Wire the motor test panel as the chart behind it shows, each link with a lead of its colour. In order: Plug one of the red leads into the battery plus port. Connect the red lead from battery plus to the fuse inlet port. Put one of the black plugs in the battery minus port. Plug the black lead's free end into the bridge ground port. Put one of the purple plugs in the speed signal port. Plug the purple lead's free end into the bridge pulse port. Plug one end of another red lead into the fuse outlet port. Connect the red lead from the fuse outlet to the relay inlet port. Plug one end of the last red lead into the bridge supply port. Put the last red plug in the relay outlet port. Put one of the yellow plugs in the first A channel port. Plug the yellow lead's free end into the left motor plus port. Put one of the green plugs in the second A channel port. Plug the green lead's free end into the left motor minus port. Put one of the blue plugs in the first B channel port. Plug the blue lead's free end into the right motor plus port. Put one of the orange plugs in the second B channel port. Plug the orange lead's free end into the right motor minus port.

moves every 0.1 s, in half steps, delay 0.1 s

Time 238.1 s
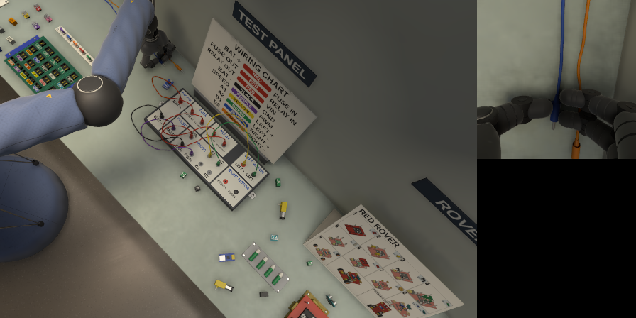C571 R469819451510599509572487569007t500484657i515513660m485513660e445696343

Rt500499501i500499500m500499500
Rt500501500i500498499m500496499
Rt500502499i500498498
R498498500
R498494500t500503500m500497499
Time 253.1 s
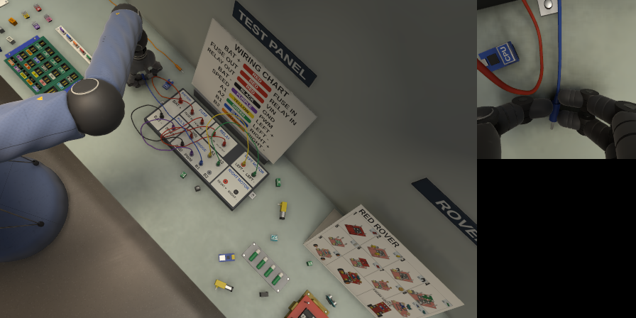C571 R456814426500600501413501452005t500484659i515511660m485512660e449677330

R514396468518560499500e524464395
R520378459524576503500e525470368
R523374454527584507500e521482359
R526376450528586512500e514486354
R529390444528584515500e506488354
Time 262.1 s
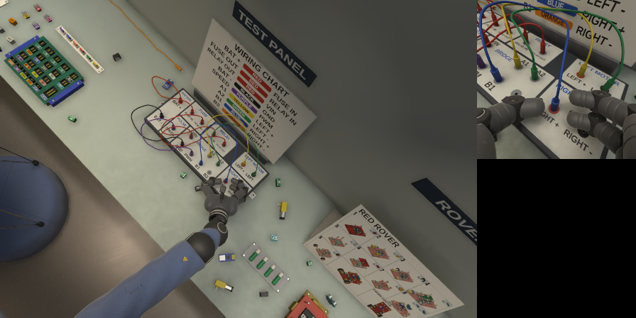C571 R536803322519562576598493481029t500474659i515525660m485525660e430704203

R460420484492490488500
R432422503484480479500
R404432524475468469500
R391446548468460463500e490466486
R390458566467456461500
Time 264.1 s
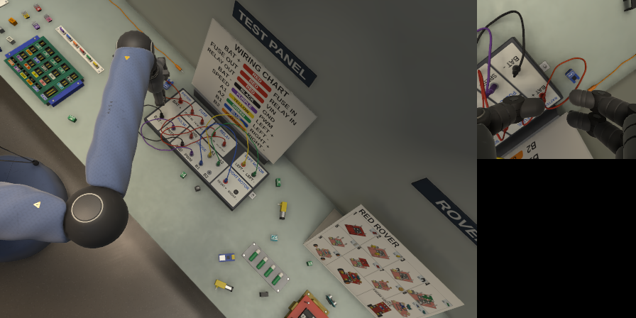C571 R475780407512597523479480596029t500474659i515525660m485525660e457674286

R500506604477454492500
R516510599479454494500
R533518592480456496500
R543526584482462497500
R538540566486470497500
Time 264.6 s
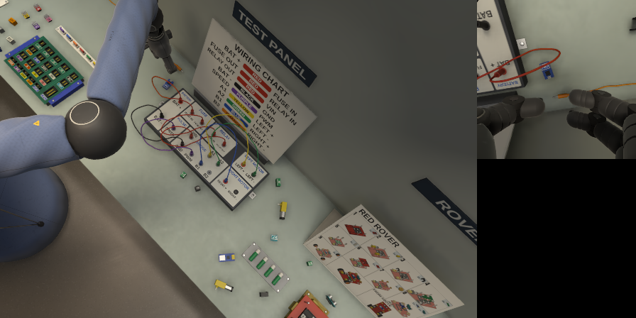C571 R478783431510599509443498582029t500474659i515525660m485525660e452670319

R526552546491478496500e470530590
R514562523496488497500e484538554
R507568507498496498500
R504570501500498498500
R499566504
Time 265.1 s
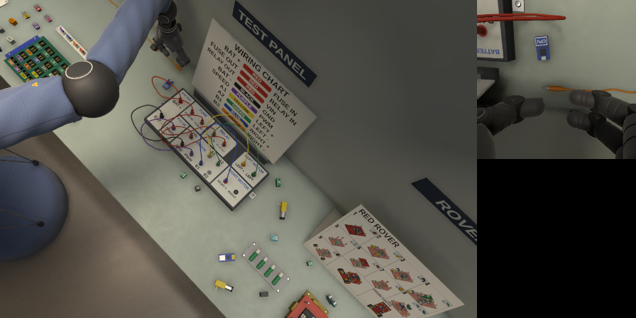C571 R485798442509600502429505571029t500474659i515525660m485525660e446678341

R499546504
R498528502500500498500
R500508500
R498500500
hold
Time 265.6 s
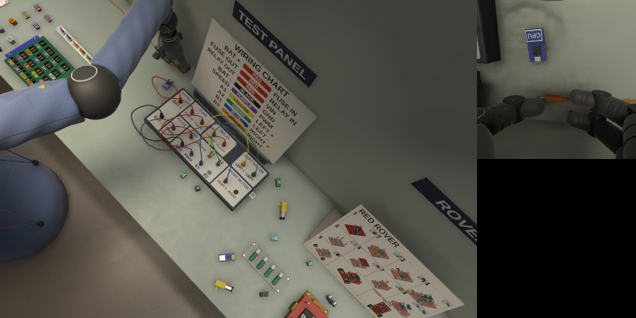C571 R485809442510599502429505570029t500474659i515525660m485525660e445685343

R496498499
hold
hold
R507502497
R522512494
R526522493
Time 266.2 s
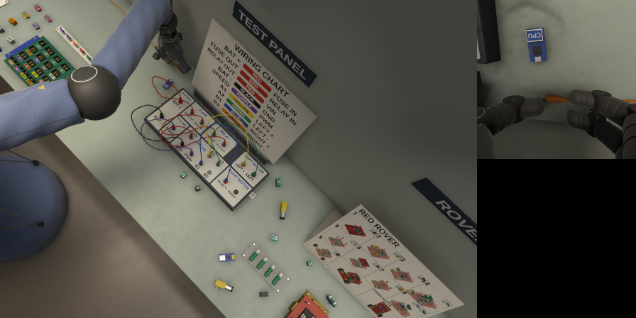C571 R486810442510599502429505570029t500474659i515525660m485525660e445686343

R523528496
R513528498
R502524498
R495514495
R489504492
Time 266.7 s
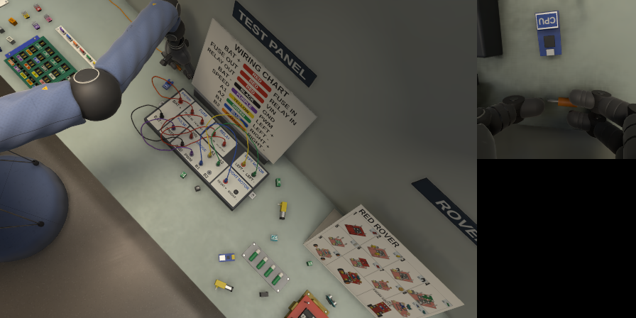C571 R491817441510600502429505570029t500474659i515525660m485525660e444691345

R484496487
R477496479
R474496475
R472496474
R479484482
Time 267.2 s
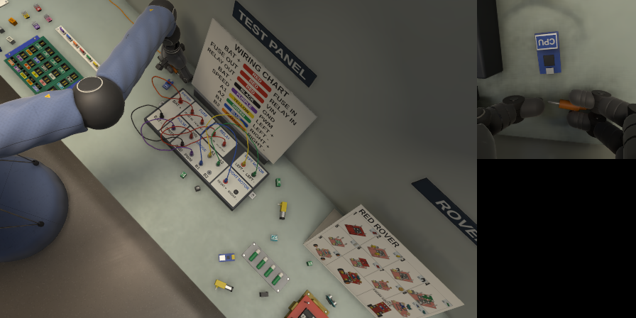C571 R487818437510599503429506570029t500474659i515525660m485525660e447691338

R487470491
R492462498500510502500
R494466501502528502500e499494504
R491476504505556505500e499508504
R489486506507582505500
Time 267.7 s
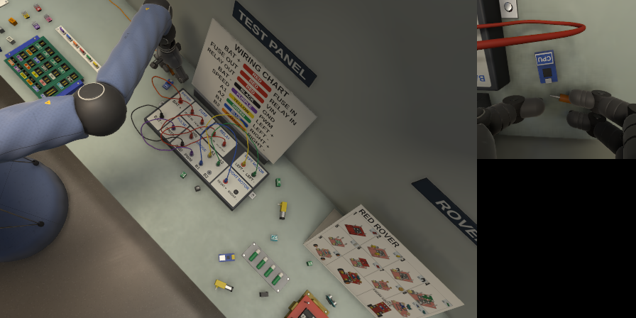C571 R484811434509600502440504580029t500474659i515525660m485525660e449687334

R486494508509598506500
R484496507509600508500
R484498507507600507500e495538503
R484498507505600507500e494534511
R486494510505592507500e494520511
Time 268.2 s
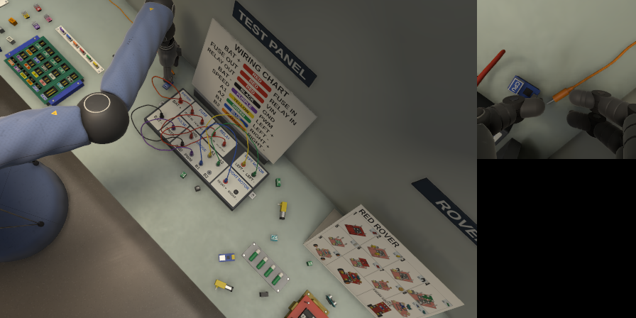C571 R481810436506600503525496597029t500474659i515525660m485525660e449697333

R486494508505578505500e497492516
R489496504503556505500e497478516
R494496501502528502500e498490512
hold
R498498500
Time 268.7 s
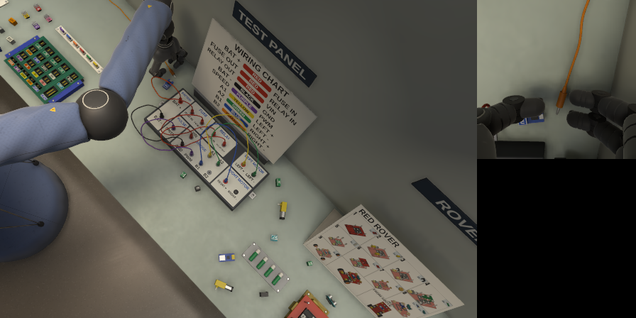C571 R479810437504600503570495571029t500474659i515525660m485525660e449694334

hold
hold
R501516506503518496500t500506500i500495500m500495500e495496513
R506534513505534493500e493506515
R506536511505528493500i500495500m500495500
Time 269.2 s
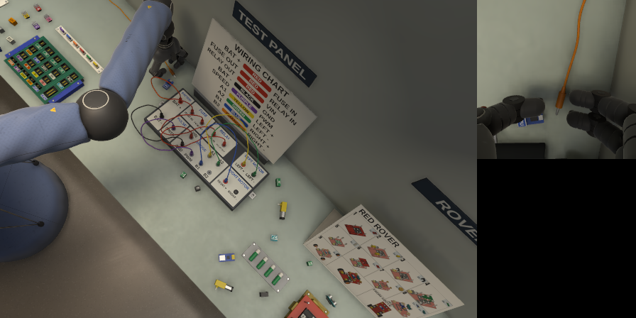C571 R479812438505600504574494567027t500475659i515524660m485524660e448693334

R503530505503514496500t500503500i500495500m500495500
R500518500502506498500t500502500i500495500m500495500
R498508502t500503500i500495500m500495500
Rt500503500i500495500m500495500
Rt500503500i500495500m500495500
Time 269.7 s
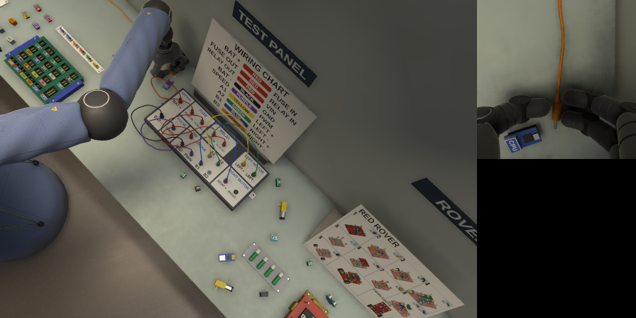C571 R481819439508599506582490556013t500481658i515516660m485516660e448697335

Rt500503500i500495500m500495500
Rt500503501i500495500m500495500
Rt500499501i500498500m500499500
R496500499t500502499i500498498m500497498
Rt500503498i500496498m500496498
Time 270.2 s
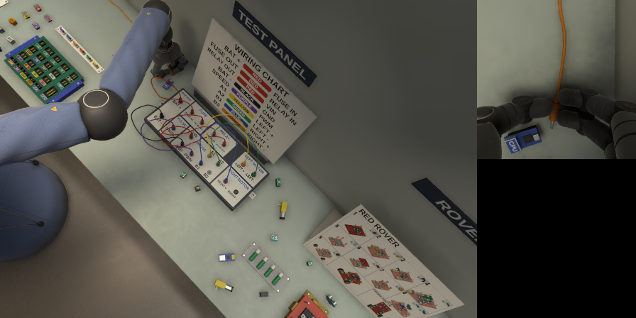C571 R481819439508599506582490556005t500484659i515511661m485511661e448697335

hold
hold
R496494499
R496486499
R495466495
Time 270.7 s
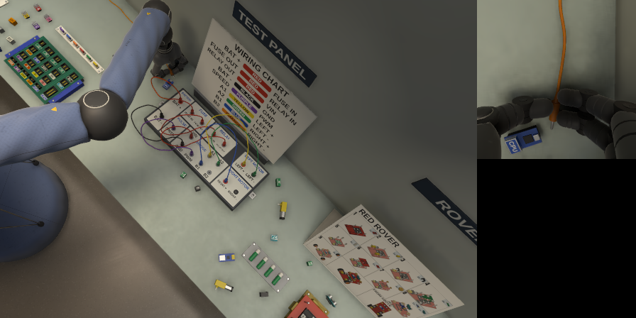C571 R480818439508599506582490556004t500484658i515510660m485511660e448697334

R494446489
R492418478502502498500t500505498i500497498m500496498e516456470
R488396469504504499500e520442449
R486378459504504499500e521438433
R485372452504504501500e516438430
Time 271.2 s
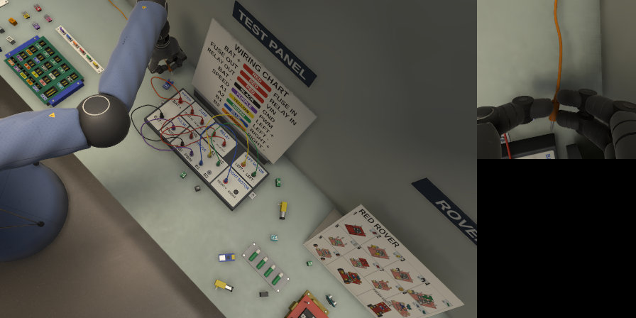C571 R479799434510599508583487554003t500485659i515509660m485510660e453683321

R485370452504504501500e513438433
R483370452504504501500e509442432
R484364454504504501500e505434434
R481372450504504501500e501440433
R482370448504504501500e499442433
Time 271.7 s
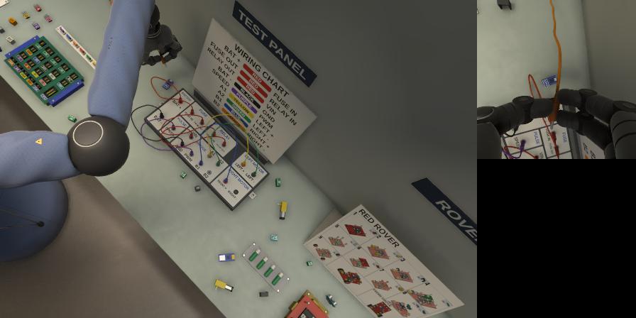C571 R475765421511598513585484550003t500485659i515509660m485510660e455666301

R475380440504504501500e497450428
R465398426504502501500e496458414
R454416412504502501500
R448428400504502501500
R443436391504502501500e487484388
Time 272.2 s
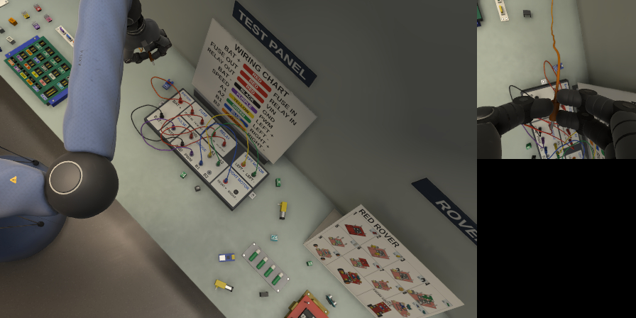C571 R468740404513598518586480547003t500485659i515509660m485510660e454656282

R440440389504502501500e479478384
R440438391e472468383
R440438391502502502500e464466381
R443442391504502503500e456470378
R458458400506504501500e453480375
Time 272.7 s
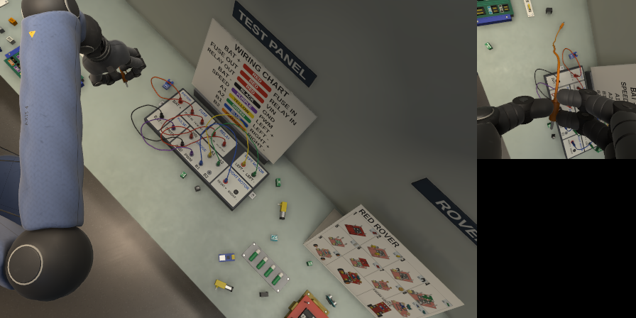C571 R453723375514597522587477544003t500485659i515509660m485510660e447648250

R482480413512508500500
R523520435518512501500
R561558457524518503500
R585580470530520504500
R592586475534520502500
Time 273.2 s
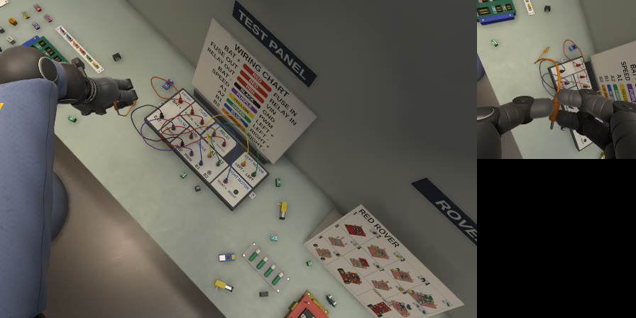C571 R454724354517593534590472532003t500485659i515509660m485510660e437656219

R594588475536522501500e450594401
R594588475536522501500e446580408
R595590473536520503500e448572421
R597590474538518505500e455568438
R598592476538518505500e463556450
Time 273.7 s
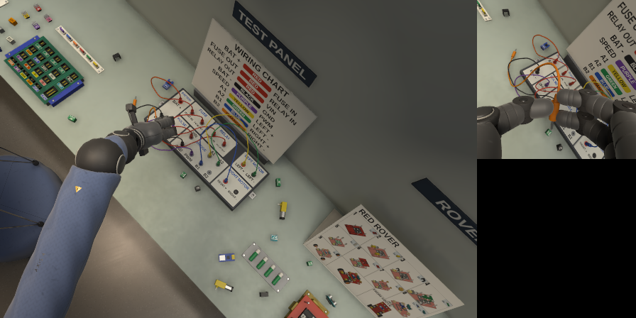C571 R483751348522578559595470503003t500485659i515509660m485510660e424681195

R599592474538518505500
R597592474539518508500
R596590476539516508500
R586588476535514507500
R573584479531512506500
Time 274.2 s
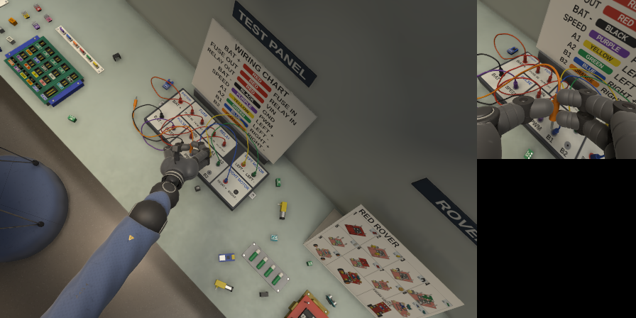C571 R507773342526559576596480482003t500485659i515509660m485510660e422690191

R554578486524508505500e519538526
R536572493516506501500e523534531
R525564497512504500500e519534528
R519558498510504502500e521534530
R513544496
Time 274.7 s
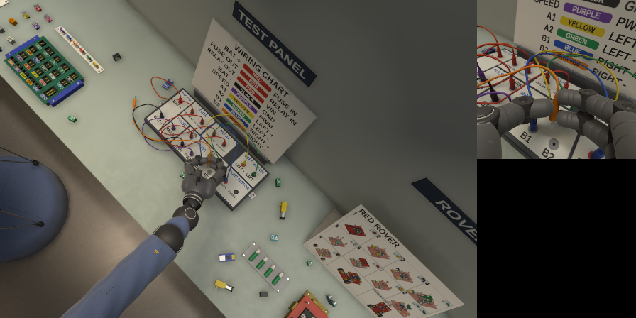C571 R521793338529545584596489473003t500485659i515509660m485510660e426700197

R506526499504502499500
R502510498
hold
hold
hold
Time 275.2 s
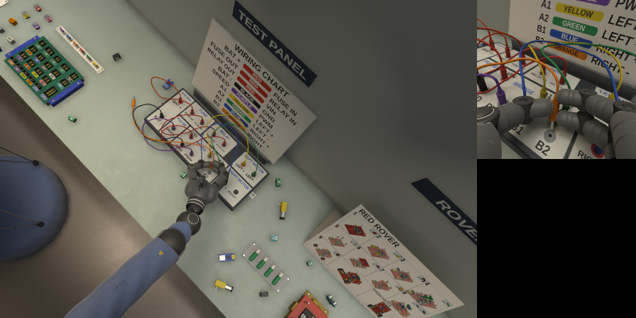C571 R523801338530542586595490472003t500485659i515509660m485510660e428703200

hold
hold
R497494504
hold
hold
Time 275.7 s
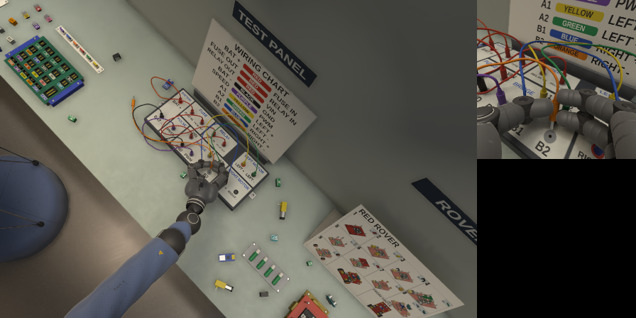C571 R523801338530542585595490472003t500485659i515509660m485510660e428703200

hold
R498498498500500502500
R497502495
R495504493
R495506493502502500500
R497506495
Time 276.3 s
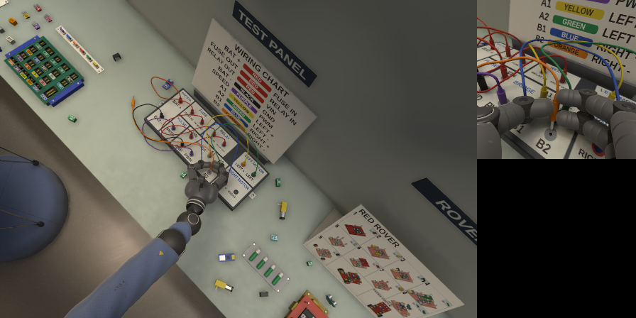C571 R523802337529543585595491472003t500485659i515509660m485510660e428703200

R496508499
R496506499
R496502497
R497498495
R495496493
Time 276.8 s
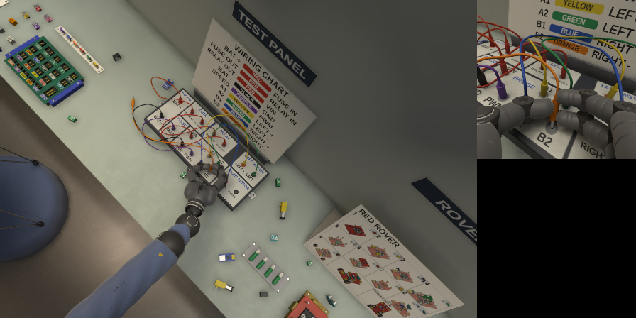C571 R523804336530542586595492471003t500485659i515509660m485510660e427705200

R494496489
R492496486t500506497i500496498m500495497
R492498486498500502500
R494500487493500503500
R496504491489500504500
